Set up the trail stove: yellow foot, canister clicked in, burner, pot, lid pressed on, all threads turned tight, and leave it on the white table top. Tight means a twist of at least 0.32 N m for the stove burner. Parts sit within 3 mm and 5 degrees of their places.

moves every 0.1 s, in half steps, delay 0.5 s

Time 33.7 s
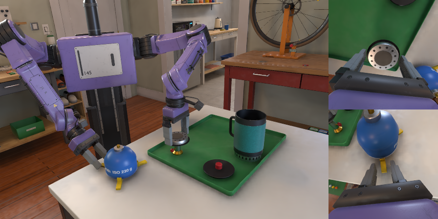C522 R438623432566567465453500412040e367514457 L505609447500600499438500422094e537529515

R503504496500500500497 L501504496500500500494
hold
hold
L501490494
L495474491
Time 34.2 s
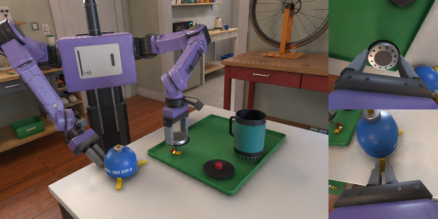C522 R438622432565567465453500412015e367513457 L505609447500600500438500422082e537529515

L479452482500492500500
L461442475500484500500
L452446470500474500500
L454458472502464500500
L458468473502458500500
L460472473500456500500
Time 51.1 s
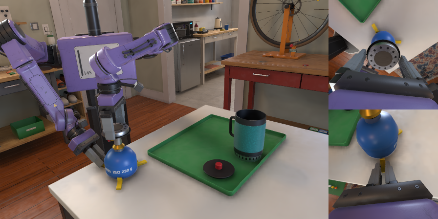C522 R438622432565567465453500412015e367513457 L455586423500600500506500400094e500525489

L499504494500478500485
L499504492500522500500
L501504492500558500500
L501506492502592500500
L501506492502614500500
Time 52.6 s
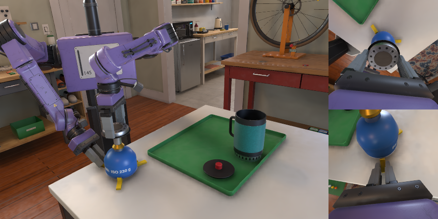C522 R438622432565567464452500412015e367513457 L455586423500600500460500408082e500525489

L501506494502630500500
L501506494502628500500
L501506492502628500500
L501506492502628500500
L501506492502628500500
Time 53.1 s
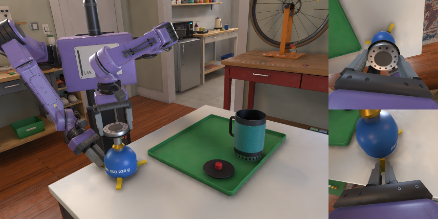C522 R438622432565567464452500412015e367513457 L455586423500600500401500485082e500524489

L501506494500628500500
L501506494500628500500
L501506494500630500500
L501506492502630500500
L501506492502630500500
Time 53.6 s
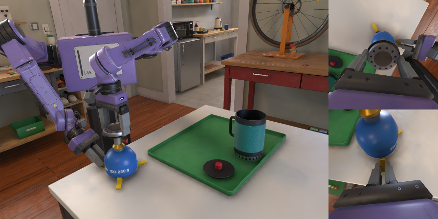C522 R438622432565567464452500412015e367513457 L455586423500600500434500576082e499523489

L501506492502628500500
L501506492500626500500
L501506492500612500500
L501506492500594500500
L501506492502558500500
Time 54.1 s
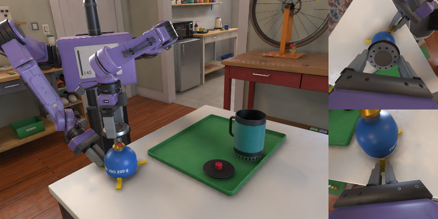C522 R438622432565567464452500412015e367513457 L455586423500600500529500596082e499523489

L501506492502528498500
hold
hold
L501506492500500500500
hold
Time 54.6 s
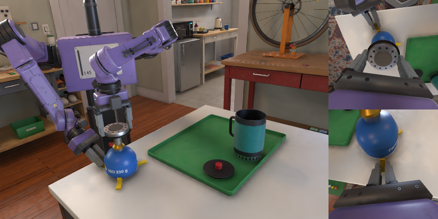C522 R438622432565567464452500412015e367513457 L455586423500600500592500539082e499522489

hold
L500506490500500498490
L498508489
L498512489
L499516492
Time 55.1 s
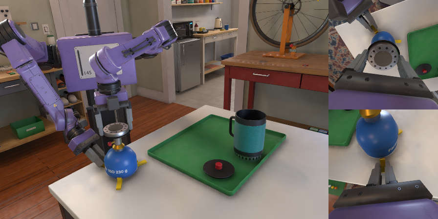C522 R438622432565567464452500412015e367513457 L455586423500600500594500533082e499522489

L502522490
L502528490
L502534490502498500500
L502538490
L502540490
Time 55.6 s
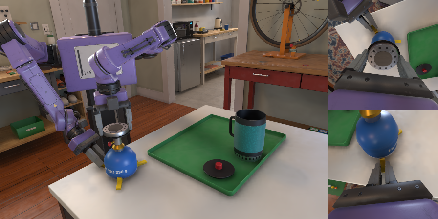C522 R438622432565567464452500412015e367514457 L455586423500600500595500533082e499523489

hold
L502542490
hold
hold
L502544488
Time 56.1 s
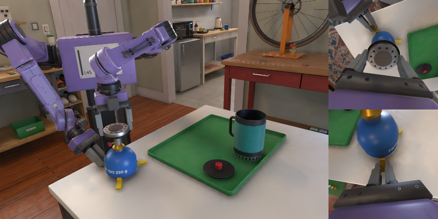C522 R438622432565567464452499412015e367514457 L455586423500600500594500533082e499523489

L504548488
L504550488
L506552489
L506554489
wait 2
L504542490
L502530490
L500518490
L499508492
L497498491
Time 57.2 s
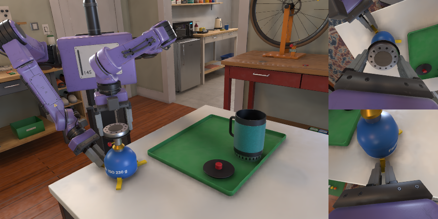C522 R438622432565566464452499412015e368514457 L455586423500600499594500533082e499523489

L497488491
L497478491
L499472494
L501474492
L501478492
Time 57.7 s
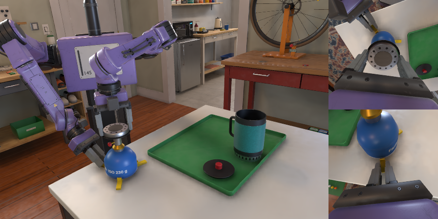C522 R438622432565567464452499412015e367513457 L455586423500600500594500533082e499523489

L499486492
hold
hold
hold
L501508494
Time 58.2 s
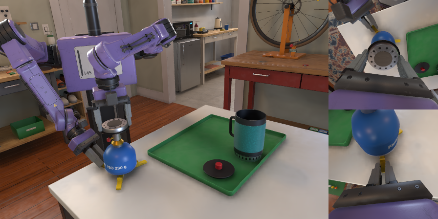C522 R438622432565567465452500412015e367513457 L455581423500600500594500533082e498520489

L501516492
L501522492
L501522492
L501520494
L501516494
L499514494
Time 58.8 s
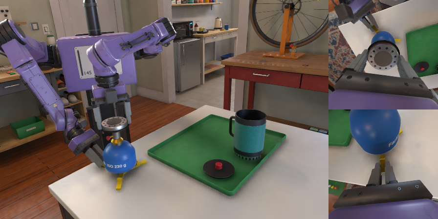C522 R438622432565567465452500412015e367513457 L455581423500600500594500533082e498520489

L499516494
L501518492
L501524492
L502530490
L502536490
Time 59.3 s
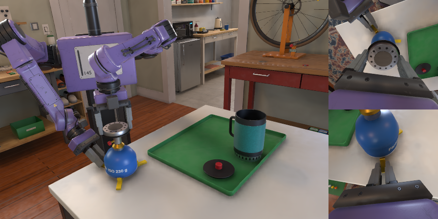C522 R438622432565567464452500412015e367513457 L455586423500600500594500533082e499523489

L504538490
L504540488
hold
hold
L504544488
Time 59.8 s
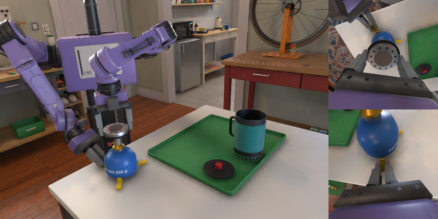C522 R438622432565567464452499412015e367514457 L455586423500600500594500534082e499523489

L504548490
L504550490
L504552490
hold
hold
R502508490502500500500
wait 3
R502510488
hold
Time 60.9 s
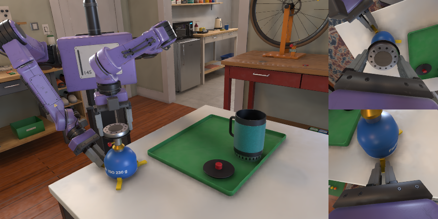C522 R438622432565566464452499412015e367514457 L455586423500600500594500534082e498523488

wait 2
R502510488502500500525 L504538490
R500506490 L501524492
R498494498502498500500 L501512492
R495474505502498498540 L499506492502500500512
R499452504497498493540 L499502492
R507438497494498487514
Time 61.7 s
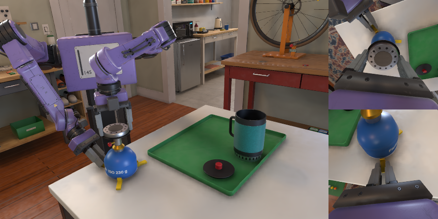C522 R438623432565567464452499412030e367514457 L455586423500600499594500534082e498523488

R518438489488498476500 L499500494
R527446482483498467500 L499500494
R534456477480498462500
R539462474480498460500 L499504492
R543470471480498460500
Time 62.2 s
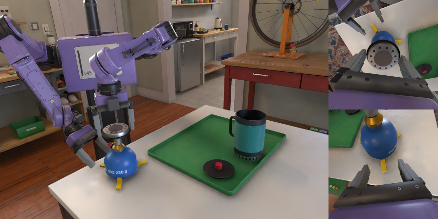C522 R437615432568564464453500412084e363509459 L455586422500600500594500534094e499523489

R550476470482500463500
R554486466486500473500
R556496465492500487500
R549504472
R536506480
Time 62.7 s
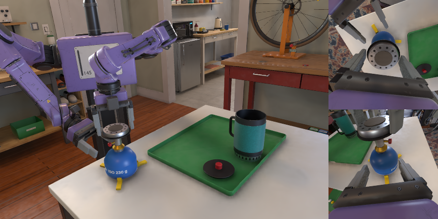C522 R445603428583537458454500411084e355516456 L455586423500600500594500534094e499522489

R518506487
hold
hold
R503506496
R503506496
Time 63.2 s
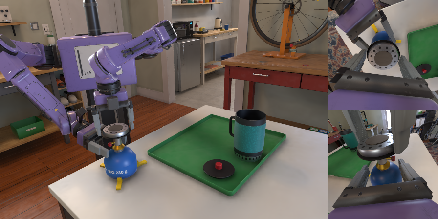C522 R456601423586524456454500411084e360524453 L455586423500600500594500534094e499522489

hold
hold
hold
R499506494
hold
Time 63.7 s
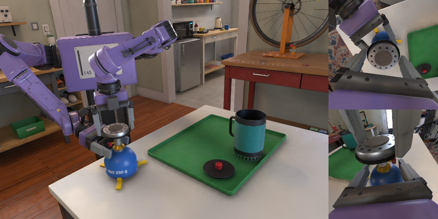C522 R457601422586525456454500411084e360524453 L455586423500600500594500534094e499523489

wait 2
R503510496
R503516496500500498500
R503522496
R501524496
R499524496
R499528496
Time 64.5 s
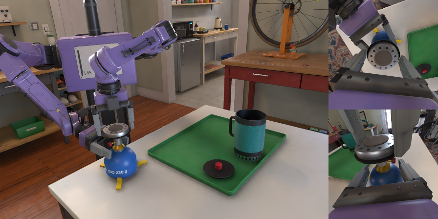C522 R456602422586525455454500411084e360525453 L455586423500600500594500534094e499523489

R499534496
R497538495
R497540493
R497540493505500507497
R497540493
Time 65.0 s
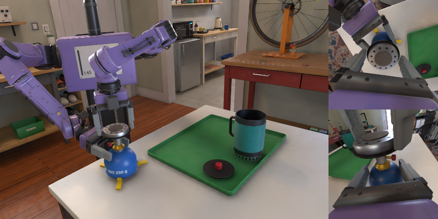C522 R457603422587522455454500411086e360528452 L455586423500600500594500534094e499522489

hold
R497540493
hold
hold
hold
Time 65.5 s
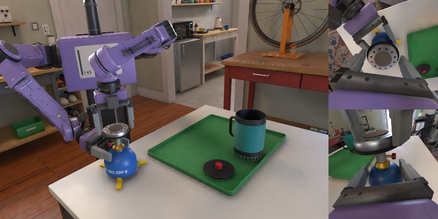C522 R456604422587519455455499411087e360530452 L455585424500600500594500534094e499523489

hold
R499518494
R501498494
R501490494
R501486494504500503510 L500504490500496500500
L499500494500472500500
R500498500 L499502494500442500500
R489504502 L501504492502412500500
R476506508502500500500 L501506492502392500500
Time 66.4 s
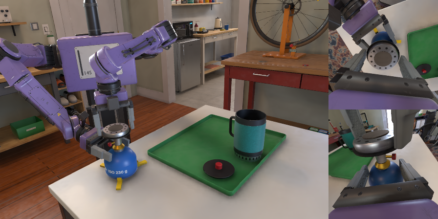C522 R457603422586524456455500411084e360526453 L455586423500600500594500533094e499523489

R461514518505500507500 L499504492500380498500
R451520524508500513500e469450515 L499502494500376498500
R453528525512500524500 L499502494500374498500
R458534519517502531500 L501504494500374500500
R467540515520502538500 L501506492500376500500
